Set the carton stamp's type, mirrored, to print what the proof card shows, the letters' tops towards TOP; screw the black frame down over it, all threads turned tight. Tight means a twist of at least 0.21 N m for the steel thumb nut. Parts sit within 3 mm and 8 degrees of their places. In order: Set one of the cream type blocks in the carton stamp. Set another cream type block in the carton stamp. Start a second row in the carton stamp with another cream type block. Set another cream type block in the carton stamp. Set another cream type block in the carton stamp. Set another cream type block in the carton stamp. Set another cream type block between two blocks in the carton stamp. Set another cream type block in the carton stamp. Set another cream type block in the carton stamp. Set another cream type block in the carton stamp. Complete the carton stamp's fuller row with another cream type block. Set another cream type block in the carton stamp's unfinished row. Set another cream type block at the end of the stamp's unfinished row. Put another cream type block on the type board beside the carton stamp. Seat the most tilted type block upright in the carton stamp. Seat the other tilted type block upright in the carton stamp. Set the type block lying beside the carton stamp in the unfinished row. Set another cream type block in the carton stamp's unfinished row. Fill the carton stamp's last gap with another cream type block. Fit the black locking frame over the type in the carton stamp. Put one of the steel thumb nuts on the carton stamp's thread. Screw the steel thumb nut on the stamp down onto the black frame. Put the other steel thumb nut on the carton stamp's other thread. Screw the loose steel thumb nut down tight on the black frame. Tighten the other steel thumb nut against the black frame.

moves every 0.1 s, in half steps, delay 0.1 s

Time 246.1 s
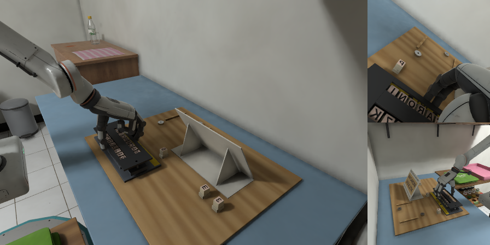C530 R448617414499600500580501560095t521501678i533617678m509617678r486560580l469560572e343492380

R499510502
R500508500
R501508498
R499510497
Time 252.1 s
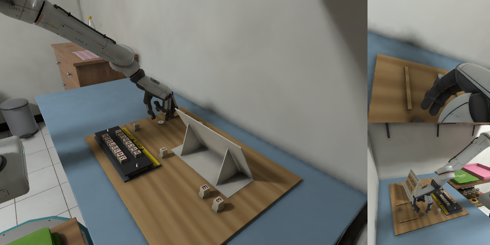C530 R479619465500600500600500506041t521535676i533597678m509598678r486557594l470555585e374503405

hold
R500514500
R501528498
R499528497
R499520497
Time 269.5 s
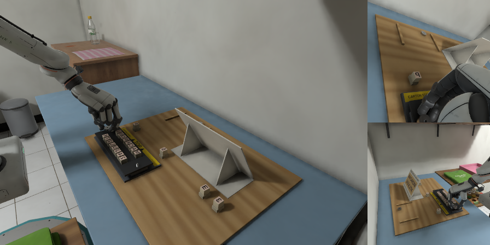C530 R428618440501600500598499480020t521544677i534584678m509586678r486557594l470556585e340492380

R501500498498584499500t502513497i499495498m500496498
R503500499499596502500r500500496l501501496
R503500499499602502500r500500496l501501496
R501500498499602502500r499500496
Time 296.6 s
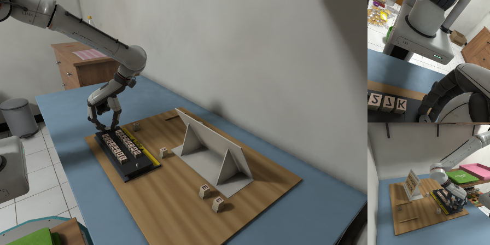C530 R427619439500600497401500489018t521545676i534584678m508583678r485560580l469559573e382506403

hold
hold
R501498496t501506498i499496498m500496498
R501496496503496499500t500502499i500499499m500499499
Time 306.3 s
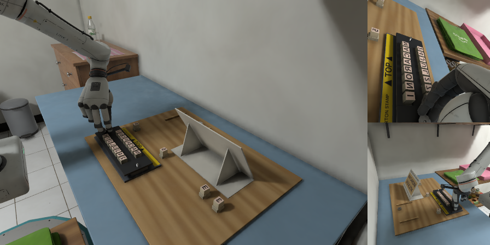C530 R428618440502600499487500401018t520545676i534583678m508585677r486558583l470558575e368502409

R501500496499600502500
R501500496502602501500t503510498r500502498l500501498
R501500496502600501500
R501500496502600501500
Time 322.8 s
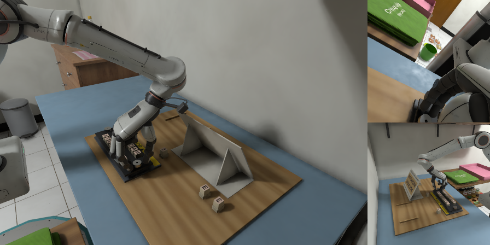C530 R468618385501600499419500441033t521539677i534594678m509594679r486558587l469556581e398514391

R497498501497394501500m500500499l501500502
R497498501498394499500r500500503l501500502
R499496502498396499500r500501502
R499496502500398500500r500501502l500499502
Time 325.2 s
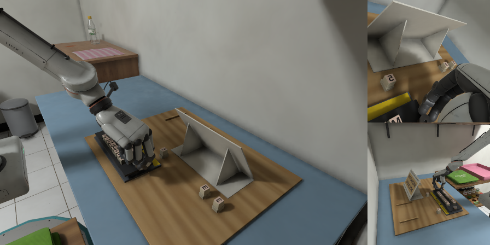C530 R467618386500600500590500457022t521542677i534586678m509585679r486557594l470556584e354493382

R500500500498572499500t501507498i500495499m500498498r500500497l500500498
R499500502497584501500t501510497i499494498m500496497r500500496l501500496
R500500500499588502500i499496499m500495498r500500496
R500500500499592502500t502509498i499496499m500494498r500500496l501501496
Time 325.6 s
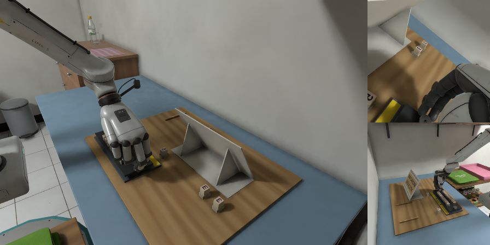C530 R468618385501600500550499413019t520544676i534583678m509585677r486557590l470556581e365496387

R500498500499598502500r500500496l501501496
R500500500499602502500m500495498r500500496
R500500500499606502500r500501496l500501497
R500500500501610503500r499501496l500501497
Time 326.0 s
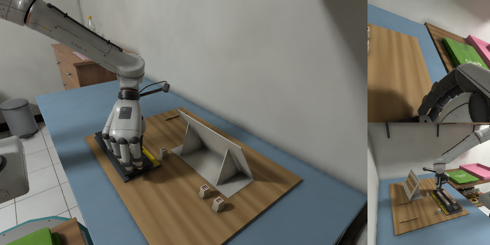C530 R468618385502600498475499403018t520544676i534583678m509585678r487557585l470557577e384504393

R500500500501608503500
R500500500501608503500r499501497l500501497
R500500500502610501500
R500500500503608499500
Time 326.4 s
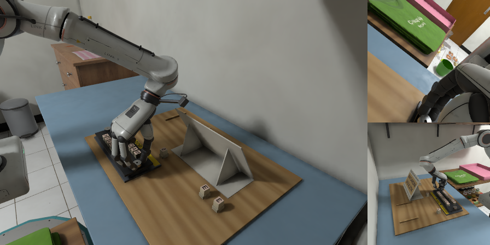C530 R467618385501600497412499453018t521545676i534583678m509585678r486558582l469558573e400516390

R501500498503610499500i499495498r500502498l500501499
R501500498504602500500
R501498498504594500500
R501498498503580499500r499502499
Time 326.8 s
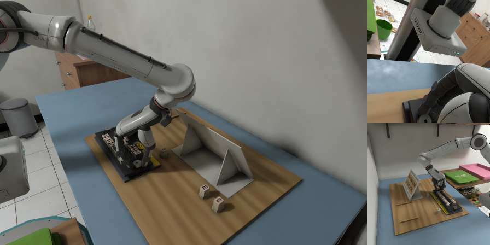C530 R467618385499600497404500529018t521545676i534583678m509585678r486560580l469559572e404520380

R498498499503562499500
R498498499503534497500
R501498498503510497500
Rt502506499i499496499
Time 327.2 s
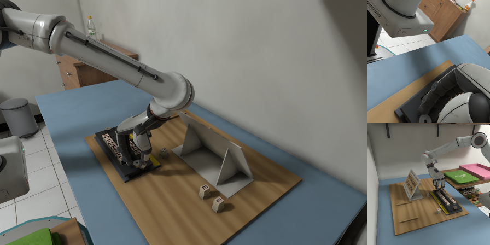C530 R467618385499600498417500555018t521545676i534583678m509585678r485561579l469559572e402518376

Rt502505499m500496499
Rt501504499i499497499
R498498499t500502500i500499500m500499500
R498496499501496498500t499500500i500500499m500500499
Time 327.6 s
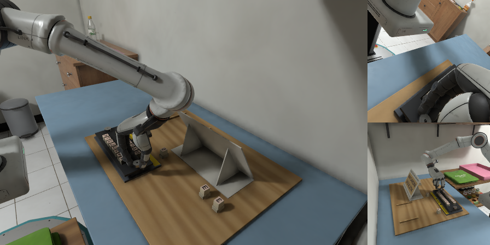C530 R467618385499600499416500555019t521544676i534584678m509586678r485561579l469559572e402517376

R500496500500478500500t500499500i500501500m500501500
R500496500500456500500t500498500i500502500m500502500
R500498500500434500500t500497500i500502500m500502500
R498498499498416499500t500495500i500506500m500507500r500499502l500499502
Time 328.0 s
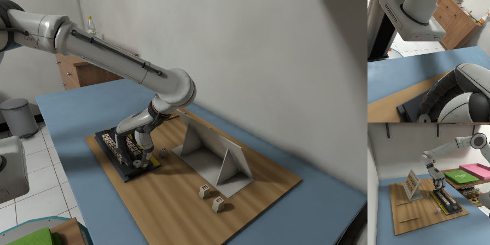C530 R467618385500600499404500527024t521542677i534587678m509588678r485561579l469559572e404519380

R498500499498404499500t500497500i499508500l500500504
R499498502497400501500t500499500m500504500r500497508l500499505
R499498502497396501500i500503500r500498506l502497508
R497496501498394499500
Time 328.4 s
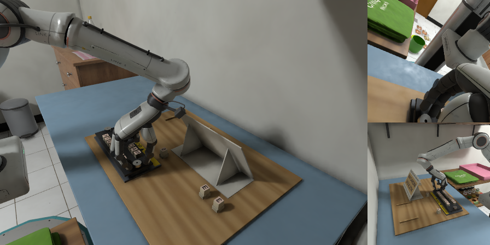C530 R468618385500600500411500454034t521539677i534594678m509594678r485558586l469558578e400516389

R498496499498396499500i500499500r500500503l501499503
R497496501496396499500r500500503l500500503
R499498502496396499500
R497496501498394499500r500500503
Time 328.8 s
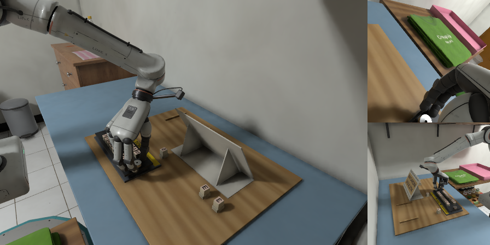C530 R468618385501600499471500404033t521539677i534593678m509594678r486558590l469556583e385505393

R497496501498400499500r500500503l501499501
R497496501498404499500
R497498501501406498500r500499502
R496498500501410498500
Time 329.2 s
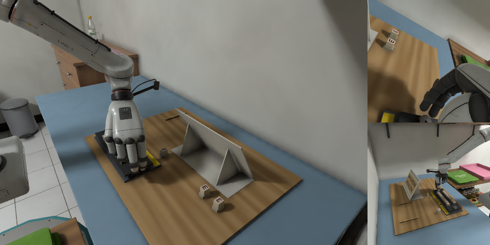C530 R468618386500600499543500410033t521539677i534593678m509594678r486557593l469555584e368497388

R496496500501412498500
R498496499501418498500
R498498499501430498500
R496498499501448498500
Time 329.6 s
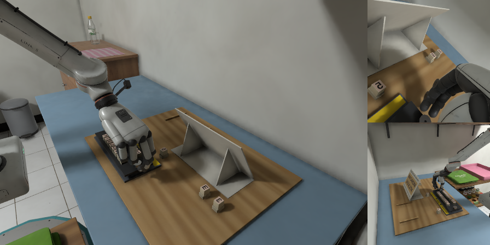C530 R468618386499600499587500451033t521539677i534593678m509594678r486557594l470555584e355493383

R498496499501470496500
hold
hold
R498500499500500500500
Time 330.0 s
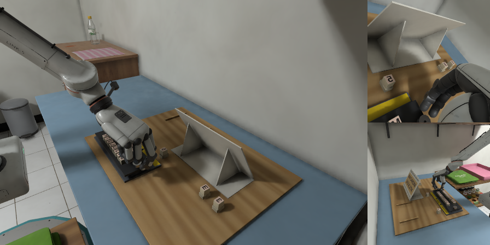C530 R467618386500600499593499463033t521539677i534593678m509594678r486557594l470555584e353493381

hold
hold
R498502499500494500500t500503500i500497500m500497500
R498502499500488500500t500505500i500495500m500494500
Ri500495500
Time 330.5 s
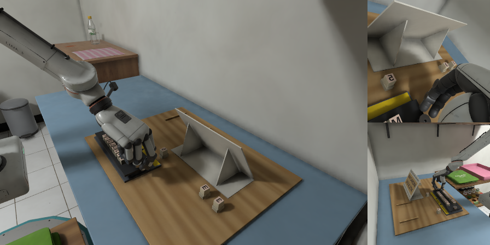C530 R467618386500600499594500467028t521542677i534591678m509591678r486557594l470555584e353492381

R501500498t500504500i500495500m500494500
Rt500499500i500495500m500494500
Ri500495500m500494500
R498500499500514500500i500494500m500499500
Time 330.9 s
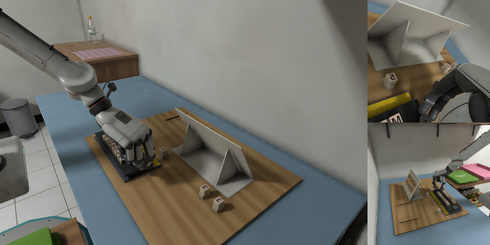C530 R467618386500600499595500468022t521542677i534585678m509585679r486557594l470555584e353493381

R498500499502532501500t500502500i500499500m500498499
R497500501500554500500t501506499i499498499m499496498r500500499
R497500501500572500500t501509498i499497498m499494497r500501496l501501497
R500500500498584499500t501510497i499494498m499492497r500500496l501501496
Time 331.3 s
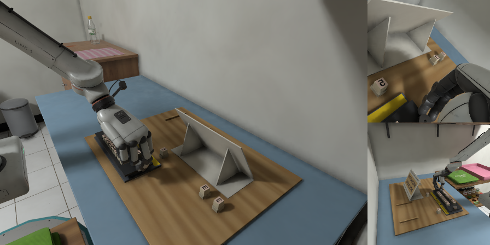C530 R467618386501600500576500435020t521544677i534584678m509585679r486557592l470555584e358493384

R500500500497588501500r500500496
R500498500499592502500t501510498r500500496l501501496
R500500500499598502500m500494498r500501496
R502500501499602502500r500501496l501501497
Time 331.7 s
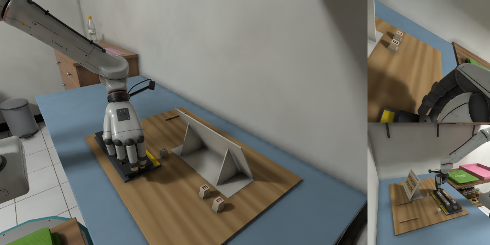C530 R468618385502600499515499401018t520543677i534582678m509583678r486557587l470557578e374499391

R500500500501604503500r500501496l500501497
R500500500501606503500
R500500500501608503500r500501496l500501497
R500500500502608501500
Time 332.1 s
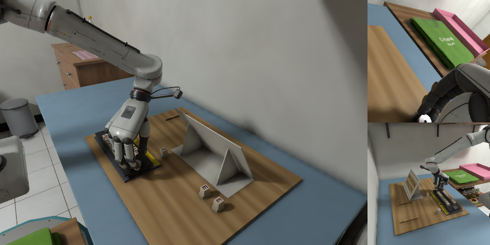C530 R467618385501600498438499421018t520544677i534582678m509584679r486558583l469558575e393511393

R501500498502610501500r500501497l500501497
R501500498502610501500
R501500498503608499500r499502498
R501500498503602499500
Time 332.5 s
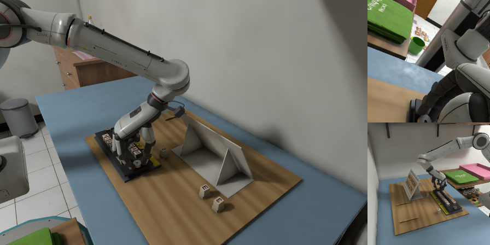C530 R467618385500600497400500493018t520544677i534583678m509584678r486559580l469559572e404519385

R501500498503594499500
R501500498503578499500
R499500497503562497500
R499500497503536497500
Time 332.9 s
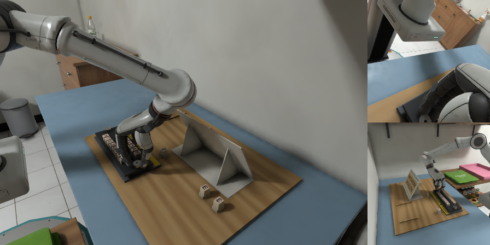C530 R467619385498600497414500551018t520544677i534582678m509584678r486560579l469559572e403518377

hold
hold
R501498498t503507498i499497499m500495498
R501496498501496498500t501502500i500499500m500498500
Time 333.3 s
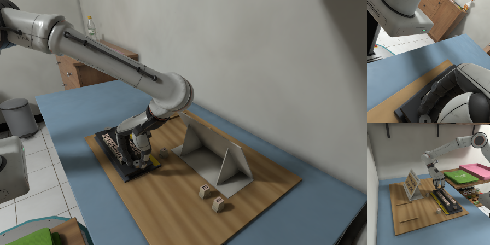C530 R467619385499600499417500555018t520544677i534583678m509584679r486560579l469559572e402518376

R501496498501478498500t500499500i500501500m500501500
R499496497500456500500t499498500
R499498497498434499500t499498500i500501499m500501499
R500498500498418499500t500498500i500502500m500502500
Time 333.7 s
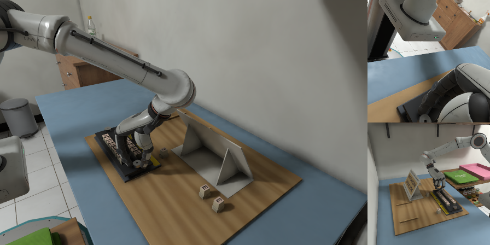C530 R467618385500600499404500528022t520542677i534585678m509587679r486560579l469559572e404519380

R500498500498406499500t500495500i500507500m500506499r500499502l500499502
R500498500498400499500t501495500i499510500m500509499r501496504
R499496502497398501500t501498500i499507500m500506499r500498509l501497507
R499496502497398501500t501501500i500503500m500502500r500499506l501499505
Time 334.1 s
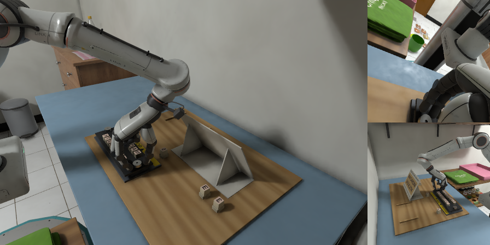C530 R467618385500600500410500456035t520538677i533594678m509594678r486557584l469557575e400516389

R499498502498398499500r500500504l502497505
R500496500498398499500i500499500r500500503l501498504
R499496502498396499500l501498504
R497496501498398499500r500500503
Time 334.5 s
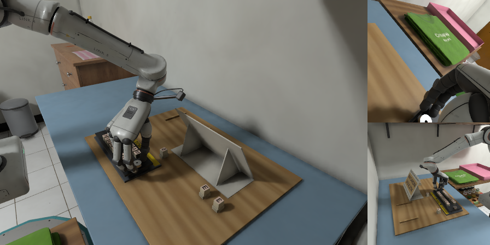C530 R468618385500600500467500406033t521539677i534594678m509594678r486557590l470554582e386506393

R497496501498400499500r500500503l500501502
R497496501499402497500r500500503
R497496501499408497500l500501502
R497496501501412498500
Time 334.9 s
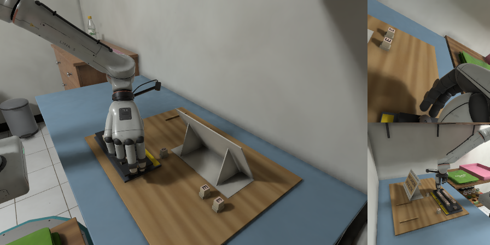C530 R468618385500600499539499408033t521539677i533593678m509594678r486557593l470555584e369497389

R497496501501414498500
R497496501501420498500
R497498501501430498500
R498496499501446496500
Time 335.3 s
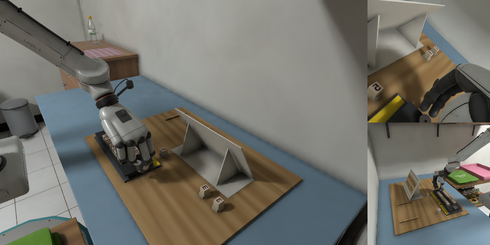C530 R467618386499600499584500446033t521539677i533593678m509594678r486557593l470555585e356493383

R499496497501468496500
hold
R500498500
hold
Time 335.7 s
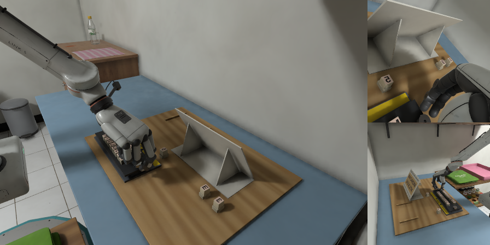C530 R467618386500600500591500458033t521539677i533593678m509594678r486557593l470555585e353493382

R500498500500500500500t501503500i500497500m500497500
R500500500500494500500t501506500i500495500m500495500
R498502499500488500500i500495500m500495500
Rt500505500i500495500m500495500
Rt500499500i500495500m500495500
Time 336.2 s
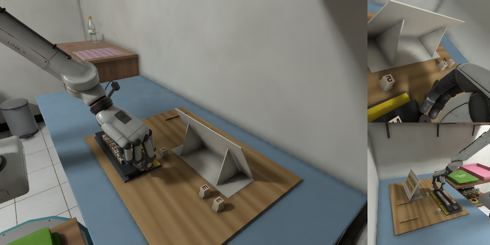C530 R467619386500600499593500463024t522544677i533588678m509589678r486557593l470555585e353493381

R500500500i500495500m500495500
R500500500500502500500i500494500m500499500
R498500499500520500500t500502499i500499499m500499499
R498500499500542500500t500507499i500499499m500498499r500500499l501500499
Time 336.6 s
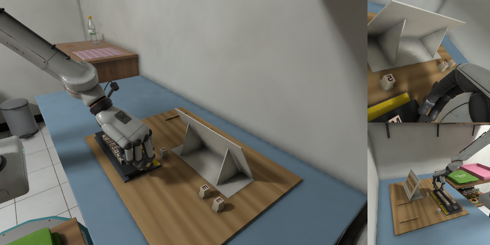C530 R468618386500600500592500461021t522542677i534583679m509586679r486557593l470555585e354493382

R500500500500562500500t500510498i499497498m500495498r500500496l501500496
R500500500499576502500t501511498i499495499m500494498
R500500500497584501500m500495498r500500496l501501496
R500500500497588501500i499495498r500500496l501501496
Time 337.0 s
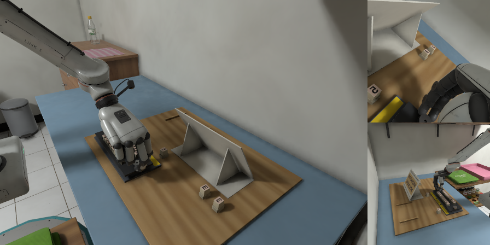C530 R468618385501600500562500421018t521545677i534584678m509584678r486557590l470556581e364495387

R500500500499590502500i499495498r500500496
R500500500499596502500r500501496l500501497
R501500498499600502500r500501496l500501497
R501500498501602503500
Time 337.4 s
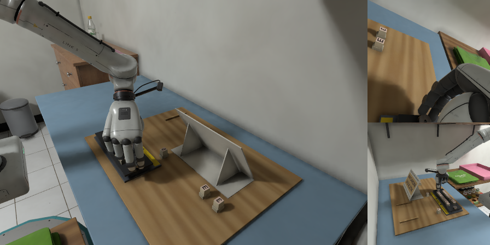C530 R468618385502600499495499400018t521545677i534583678m509584678r486558585l470557577e382503393

R501500498501602503500t503510497r499501496l500501497
R501500498502604501500
R501500498502606501500
R499500497502604501500r500502498l500501498
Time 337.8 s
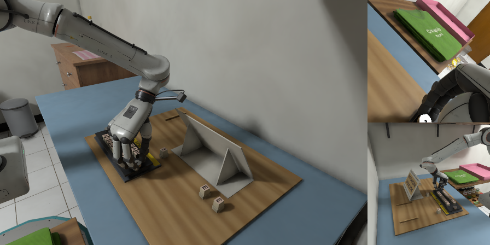C530 R467618385501600498425499433018t521545676i534583678m509585678r486558581l469558574e398514391

R499500497502604501500
R499500497502604501500
R499500497503598499500
R499500497504590500500
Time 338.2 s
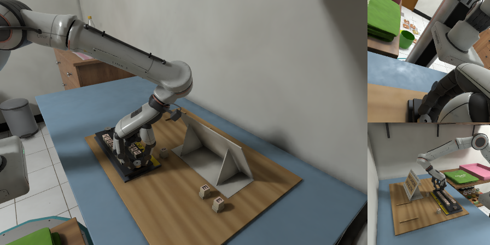C530 R467619385499600497400500506018t521545676i534583678m509585678r486560579l469559572e404520383

R499498497504574500500
R499498497503558497500
R499498497501534496500
hold
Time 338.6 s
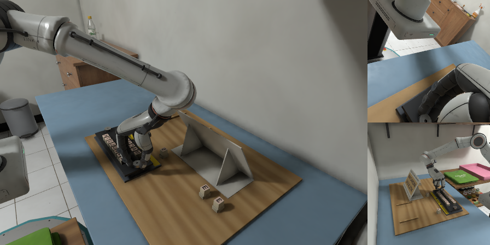C530 R467619385498600498416500554018t521545676i534583678m509585678r486560579l469559572e403518377

hold
R498496499t503507498i499496499m500496499r499501500
R498494499501496498500t501502500i500499500m500499500r500501500
R498496499500478500500t500499500i500501500m500501500r500499500
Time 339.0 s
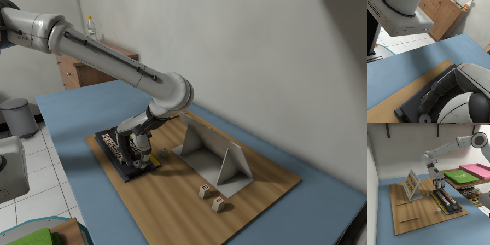C530 R467619385499600498416500555018t521545676i534584678m509585678r486560579l469559572e402517377

R499496497500456500500t500499500i500501500r500499500
R499498497500434500500t500498500i500502500m500502500
R500496500500420500500t500498500i500502500m500502500
R499498502498410499500t500495500i500507500m500507499r500500502l500499502
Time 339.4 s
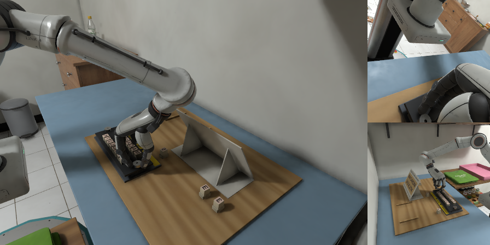C530 R467618385500600499402500519022t521543676i534586678m509588679r486559580l469559572e404519382

R498500499497402501500t500497500m500507499r500497504
R497498501497398501500r500498508l500499506
R499498502497398501500m500501500r500499506l502496506
R499498502498398499500i499501500r500500504l501498508
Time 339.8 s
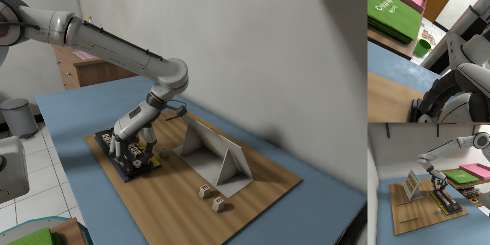C530 R468618385500600500415500447033t521540676i534592678m509595678r486557586l469558576e398514391

R497498501498400499500r500500503
R497496501498400499500r500500503l500501504
R497496501498400499500r500500503l501500502
R497498501499400497500r500500503l501500502
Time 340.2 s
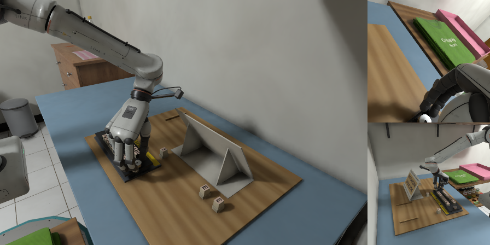C530 R468618385500600499476499403033t521540676i533593678m509594678r486557590l469556583e382504392

R497498501499402497500r500500503
R497498501501408498500l500500501
R497498501501412498500
R496498500501416496500
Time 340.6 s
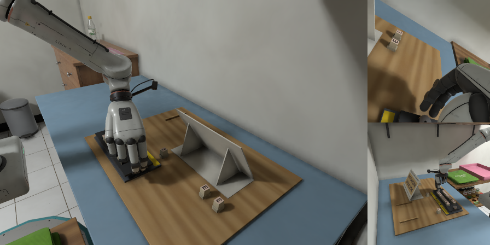C530 R468618385499600499547499412033t521540676i533593678m509594678r486557593l470556585e365496387

R496498500501420496500
R496498500501432498500
R497498501503446499500
R500496500503472497500
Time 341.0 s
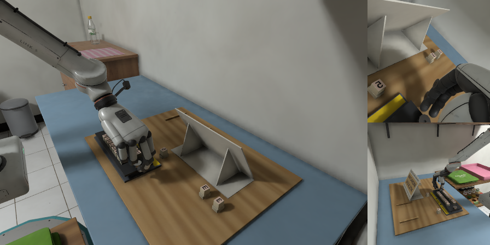C530 R467618386499600498587500451033t521540676i533593678m509594678r486557593l470556585e355493382

R498498499501492496500
hold
hold
R500500500502494501500t500502500i500497500m500498500
